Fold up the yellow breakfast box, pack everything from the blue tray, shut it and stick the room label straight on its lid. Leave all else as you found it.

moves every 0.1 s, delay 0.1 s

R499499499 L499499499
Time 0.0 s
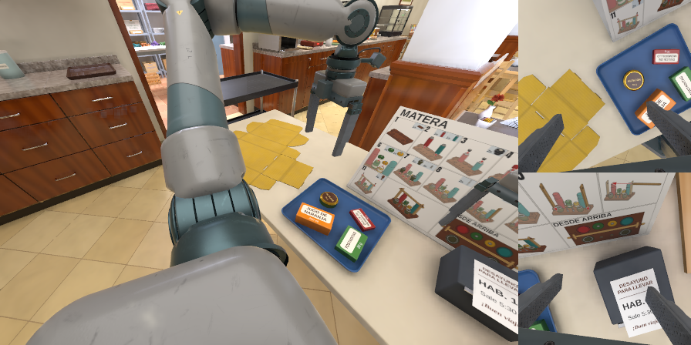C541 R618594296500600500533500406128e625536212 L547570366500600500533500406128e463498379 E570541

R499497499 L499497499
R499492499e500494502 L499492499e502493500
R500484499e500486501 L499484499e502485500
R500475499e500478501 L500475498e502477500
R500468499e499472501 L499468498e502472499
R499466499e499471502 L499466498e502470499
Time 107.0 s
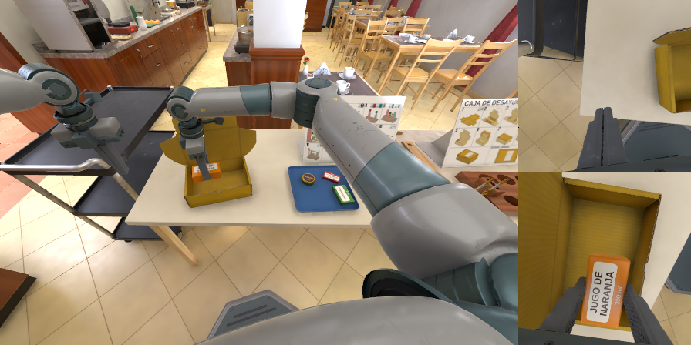C548 R450625364501600500524499403056e534554358 L393606349500600500597500523000e354525274 E485548

hold
hold
R501498499
hold
hold
hold
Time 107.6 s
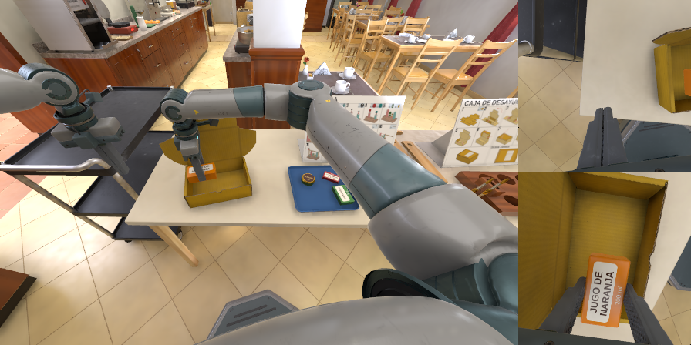C548 R448626364501600500524500403056e532554358 L393606349500600500597500523000e353525274 E485548

R502498499
R503498499
hold
hold
hold
hold
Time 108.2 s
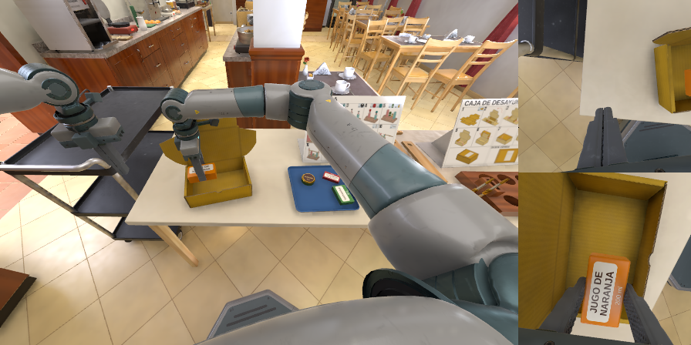C548 R448626364501600500524500403056e533554358 L393606349500600500597500523000e353525274 E485548

R502516499
R502533499
R502550499
R501553499e497530497
R501547499e497525497
R501536499e497520497
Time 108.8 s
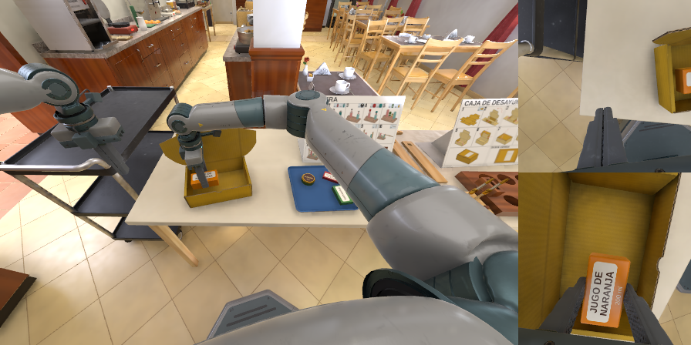C548 R448640364501600500523499403056e532563357 L393606349500600500597500523000e353525274 E485548

R501522499
R502512499500500500515
R501505499
hold
hold
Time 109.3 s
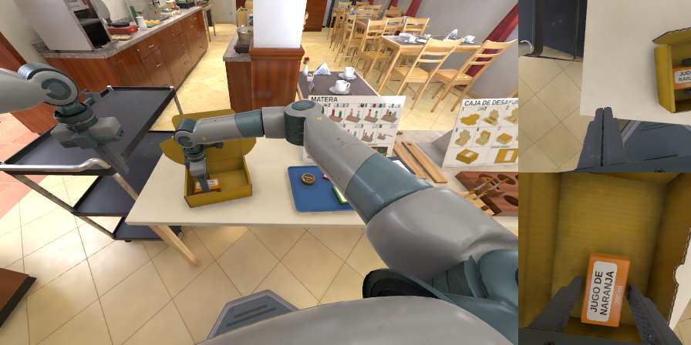C548 R449648364501600500524500403071e532567357 L393606349500600500597500523000e353525274 E485548

hold
hold
R501482499
R501465499
R501449500
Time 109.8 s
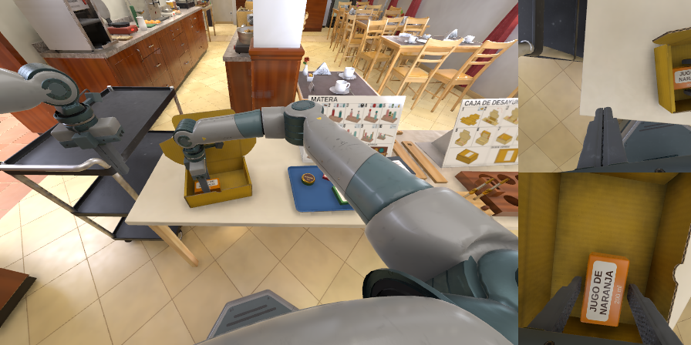C548 R448645364501600500524499403071e532565357 L393606349500600500597500523000e353525274 E485548

R504445499500499500500
R516448498500493500500
R531454498500486500500
R549467502500480500500
R563480507500478500500
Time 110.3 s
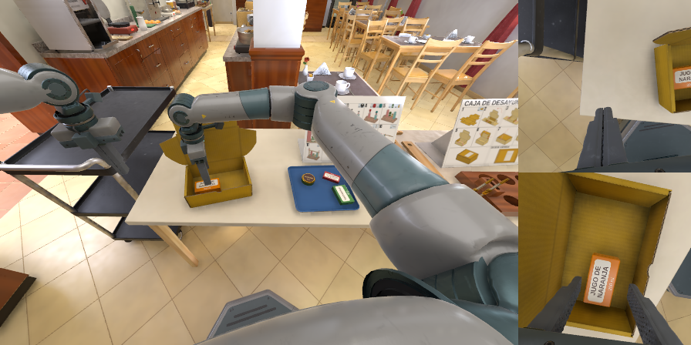C548 R455626364501600500534500406071e540553359 L393606349501600500597499523000e354525274 E485548

R570489511499478500500
R574494513499479500500
R574495514499479500500
R575496514500479500500
R575496513500478499500
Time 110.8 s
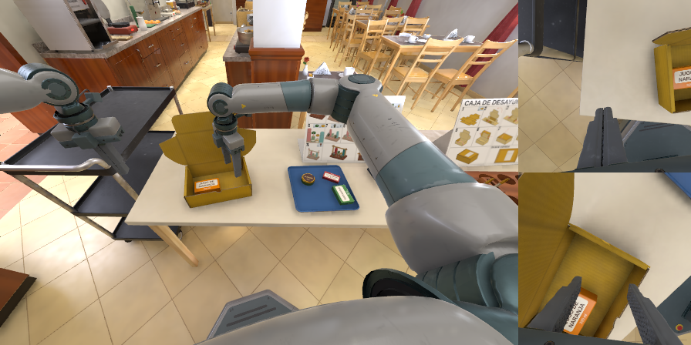C548 R482623369500600500560500420071e567552361 L393606349500600500597499523000e353525274 E485548

R576497511500478499500e567498489
R576499506500478499500e568499485
R576501501500479499500e569498481
R575504494499479499500
R574505490499479499500
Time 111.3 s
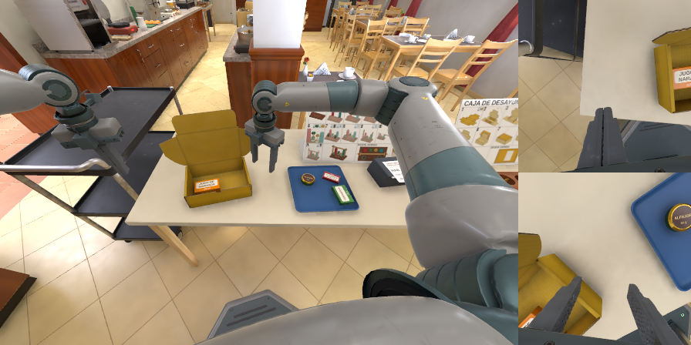C548 R511624372500600501580500441071e595552355 L393606349500600500597500523000e353525274 E485548

R574506486499479500500
R574507484500479500497
R574507484500479500497
R573507483500479499500
R573507483500479499500e559501455
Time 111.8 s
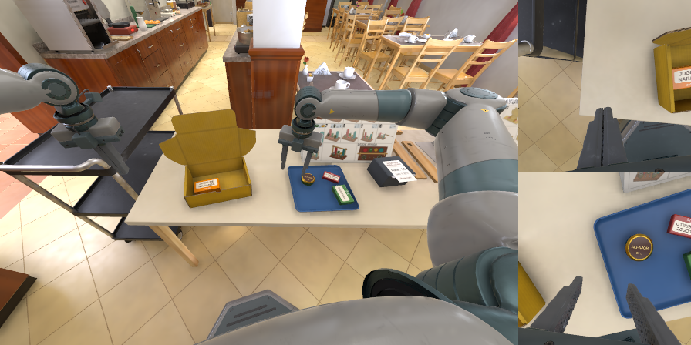C548 R540626367500600501594501466068e621554341 L393606349500600500597500523000e353525274 E485548

R573508483500478499500
R573508484500478499500
R573508483500478499500
R573509483499479499500
R571510483500479500500
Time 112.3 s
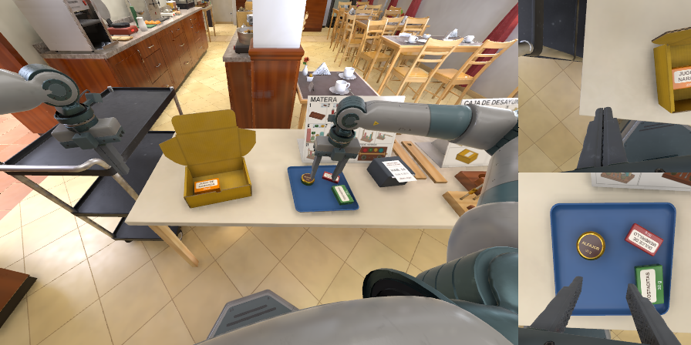C548 R568630361500600501600500495068e642555320 L393606349500600500597500523000e353526274 E485548

R563512486500482500500
R552513488500484499500
R534510492
R518506495500494499500
hold
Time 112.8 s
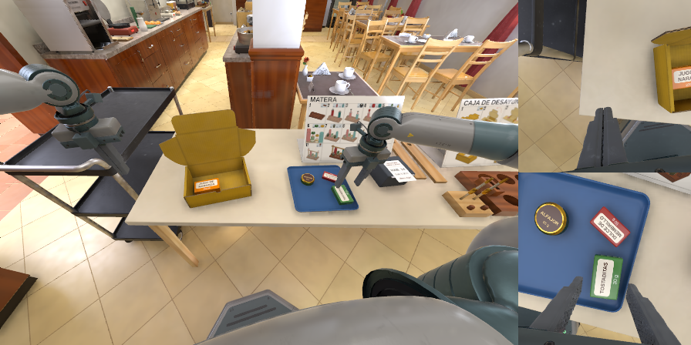C548 R586634357500600501599500514068e652555304 L393606349500600500597500523000e352526275 E485548

hold
R500499499
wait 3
R499499499
R498499499
hold
hold
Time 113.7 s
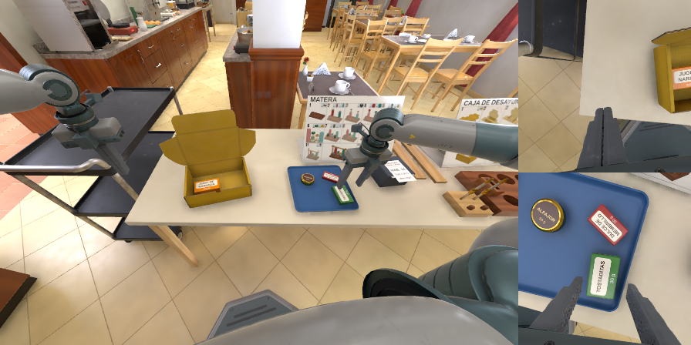C548 R587635357500600500599500515068e653556304 L393606349500600500597500523000e353526274 E485548

hold
hold
R498515505500500500495
R496531509
R496539509
R496537506
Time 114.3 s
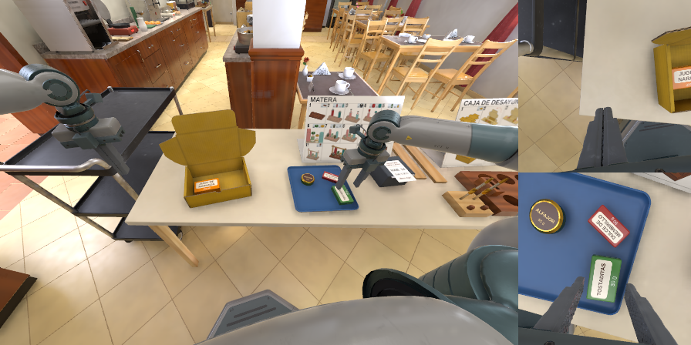C548 R586640359500600500599500515063e651557307 L393606349500600500597500523000e353526275 E485548

R498528502
R499520500e496502507
R500512499
hold
R500501499
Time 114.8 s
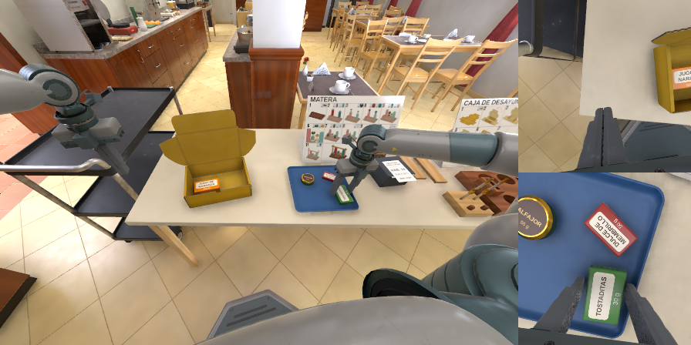C548 R585650360500600500599500515063e650559309 L393606349500600500597500523000e353525274 E485548

R500500499500500500485
hold
hold
hold
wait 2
R500488499
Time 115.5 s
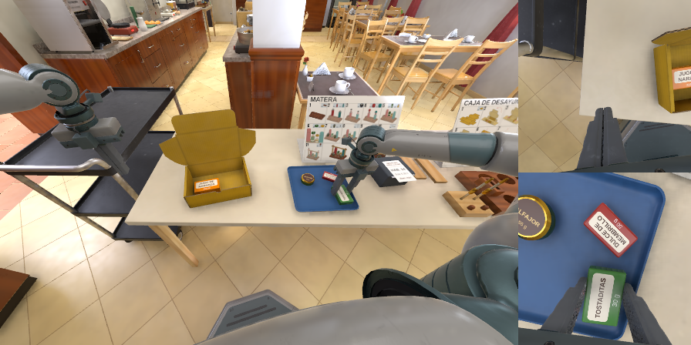C548 R586650360500600500599500515054e650558309 L393606349500600500597500523000e353525274 E485548

R498476498
R489461497500499500500
R476453495
R458458499500498500500
R443468505
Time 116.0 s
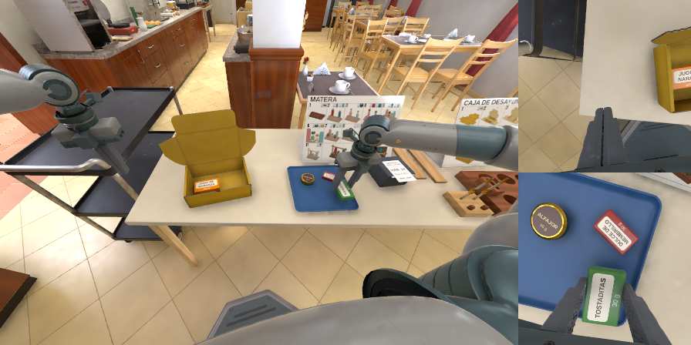C548 R580638359500600501599500516054e649556311 L393606349500600500597500523000e352525275 E485548

R433479510
R429485513500498500500e452496559
R427487514
R427488513500498500500
R427488513
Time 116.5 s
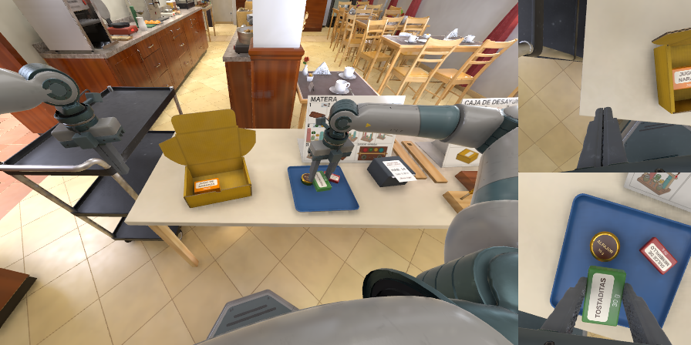C548 R553631364501600500598499518054e632554332 L393606349500600500597500523000e353525274 E485548

R427488514
R427489514500498501500
R427488514e435495541
R427488514501498501500e434494536
R427488513e430494533
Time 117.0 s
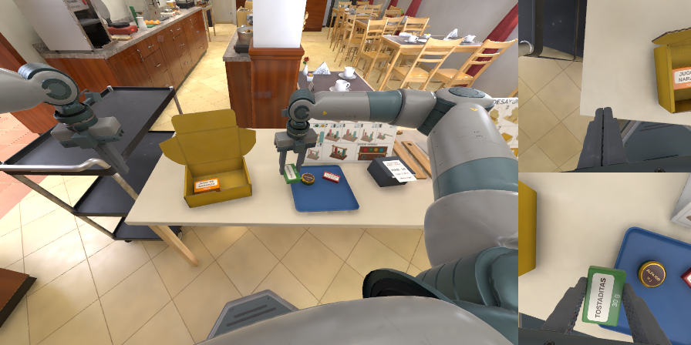C548 R525627370500600500598500520054e607553349 L393606349500600500597500523000e353525274 E485548

R427491510501498500500e429497529
R427492506e428498525
R426496500e429500521
R426499496501498501500e429500516
R426502497
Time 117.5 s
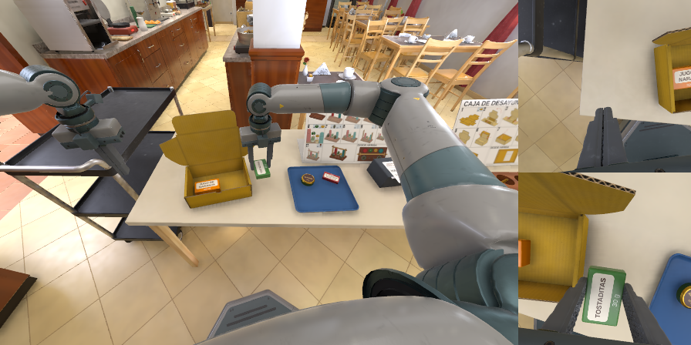C548 R497626372501600500598499522054e580553359 L393607349500600500597500523000e353526274 E485548

R428505500
R437506506500499501500
R449507509
R467505509
R483503505501499501500
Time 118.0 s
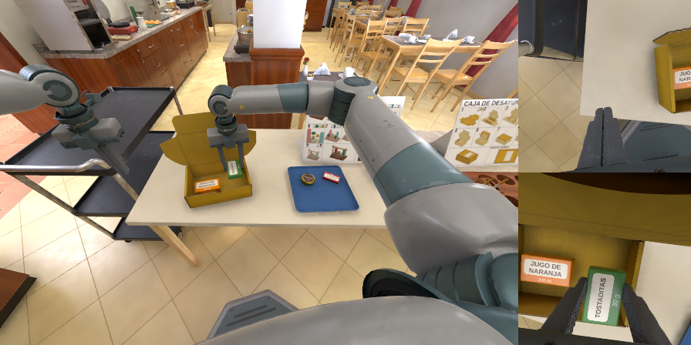C548 R474628374501600500597499523054e557554361 L393607349500600500597500523000e353525274 E485548

hold
R500499500
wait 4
R502499499
R503499499
hold
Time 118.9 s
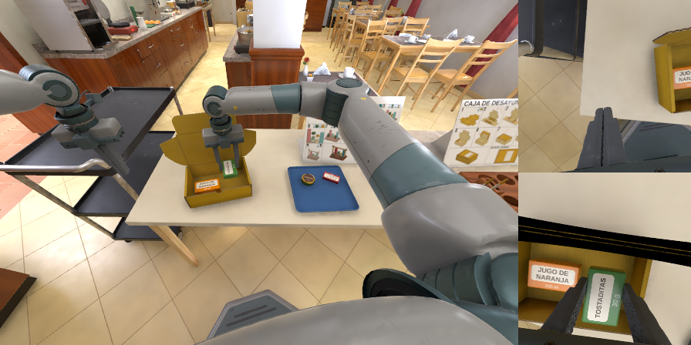C548 R472628375500600500597500524054e556554361 L393607349500600500597500523000e353526274 E485548

hold
hold
hold
R501516500
R501534500
R501550500
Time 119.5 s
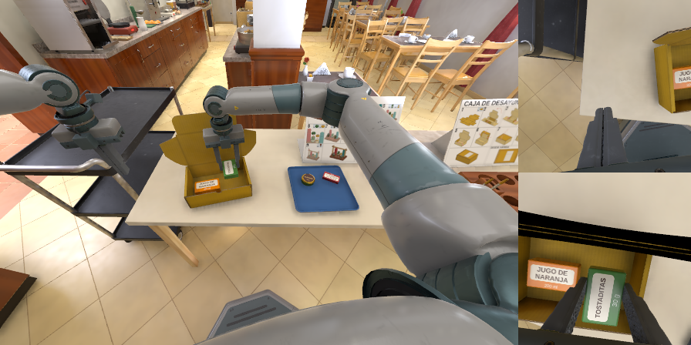C548 R472630375500600500597500524054e556557361 L393607349500600500597499523000e353526274 E485548

R501555500
R501548500
R501537499
R501523498
R500512499500500500515
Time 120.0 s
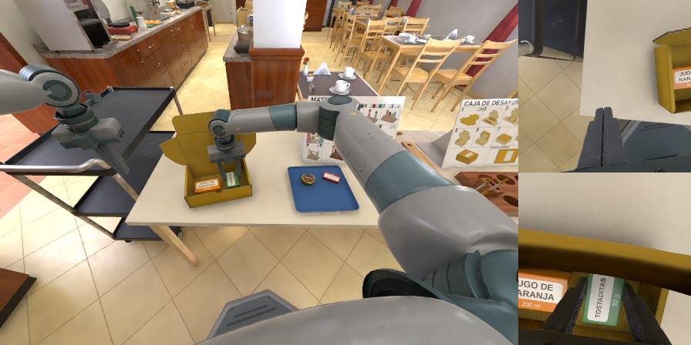C548 R472649375500600500597500524054e555567360 L393607349500600500597500523000e353525274 E485548

R501505499500500500500
hold
hold
hold
hold
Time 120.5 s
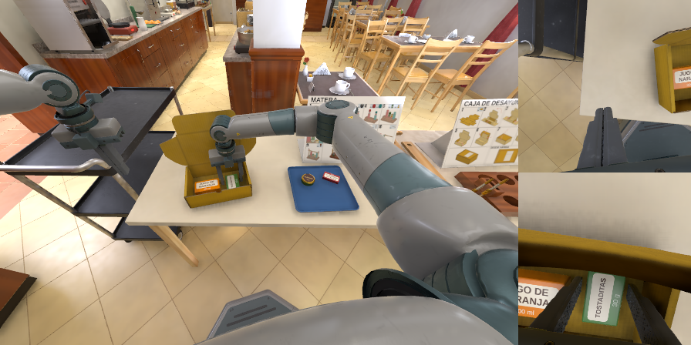C548 R472651375500600500597500524069e555568360 L393607349500600500597500523000e353526274 E485548

R501480499
R501462499
R501445500
R503440499500501500503
R516444496500504500500
R532451493500509500500
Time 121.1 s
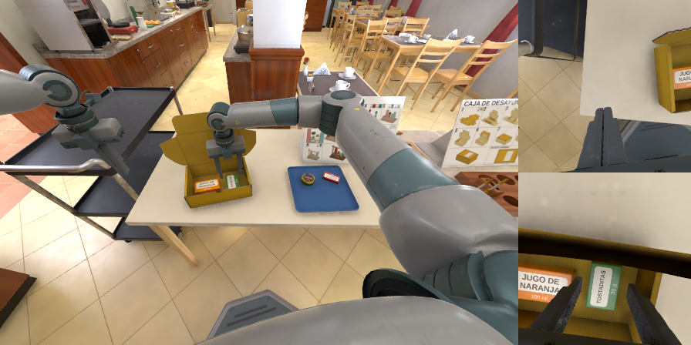C548 R472636375500600501597500523072e557558361 L393607349500600500597500523000e353526274 E485548

R552465494500512500500
R566477496500514500500
R574487500499514500500e568492491
R578494502499514500504e570494487
R579499503499513500500
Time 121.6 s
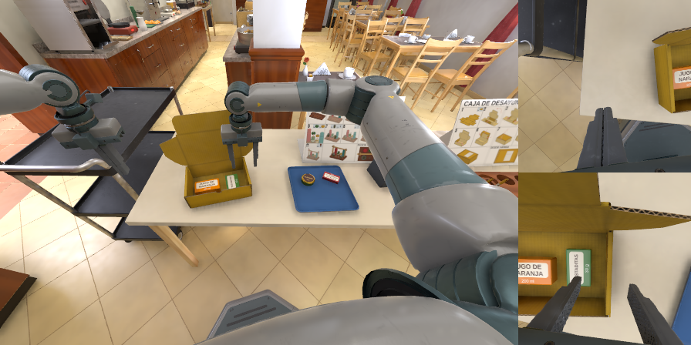C548 R493624374500600501600500508072e580552359 L393607349500600500597499523000e353526274 E485548

R578502503499513500500
R578505504500513499500
R578508504500514499503
R578509505500514499500
R578510505500514500500
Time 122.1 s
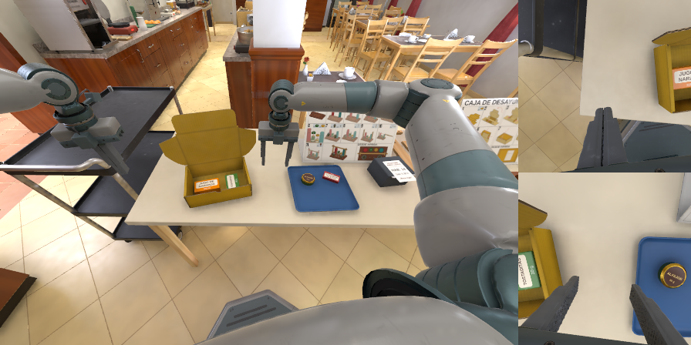C548 R523625376500600501599500490079e607553349 L393606349500600500597500523000e353525274 E485548

R577510506500513500500e556503466
R577510505499513499503
R577510505499513499500
R577510505500514499500
R577511505500514500500
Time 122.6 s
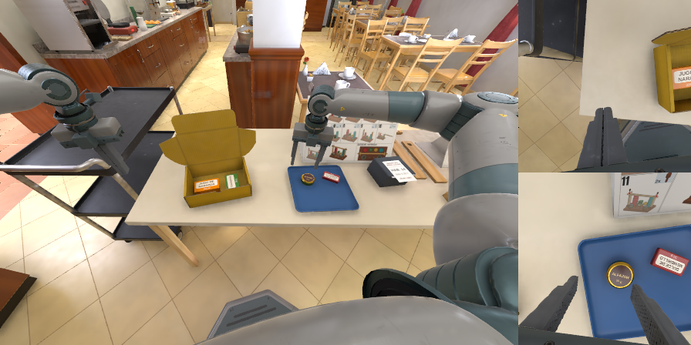C548 R553629378500600500596500472082e628554335 L393606349500600500597500523000e353525274 E485548

R575512505500514500500
R566514505500512500500
R554514504500510499503
R535511502
R519505501
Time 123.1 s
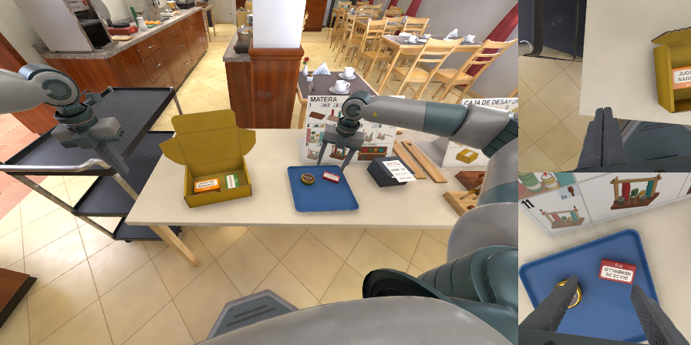C548 R578635381500600500590500457085e640556322 L393606349500600500597500523000e352525274 E485548

hold
hold
hold
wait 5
R498499498
hold
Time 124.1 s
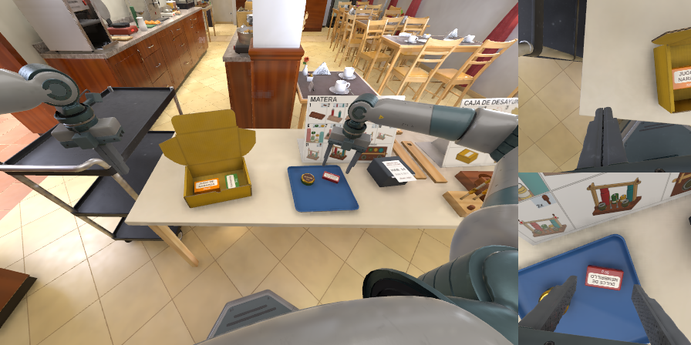C548 R582636381501600500589499455085e641557321 L393606349500600500597500523000e353525274 E485548

hold
R499499499
hold
hold
R500515498500501500500e498501503
R501529498
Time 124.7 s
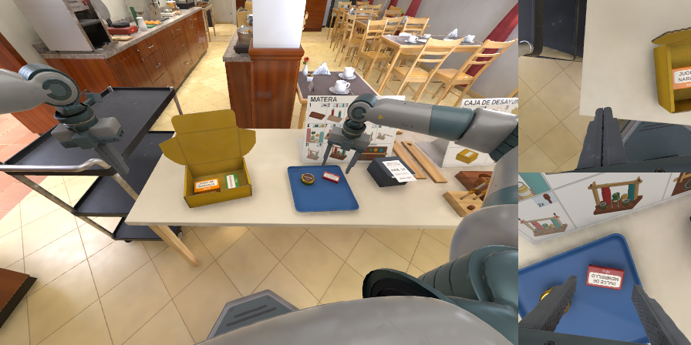C548 R581636381500600500589500455085e641556321 L393606349500600500597500523000e353525274 E485548

R501538498
R500536499
R500529499
R500521499
R500512498
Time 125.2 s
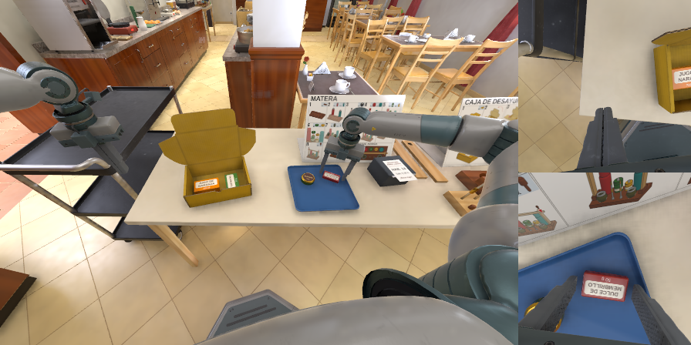C548 R582650380501600499589499454085e640559323 L393605349500600500597500523000e353525274 E485548

R500506499
R500501499501500500500
R500500499501500500479
hold
hold
